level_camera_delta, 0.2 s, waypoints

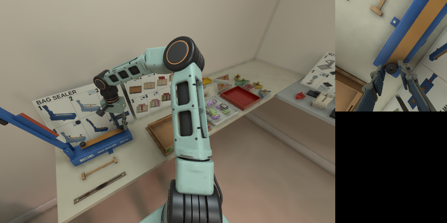R -255 564 500, 0 100 1, -99 0 14, 33. Base. Camera 673, 0 68 74, 100 0 0

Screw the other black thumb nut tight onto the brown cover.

R499500500500477499467 B500500500
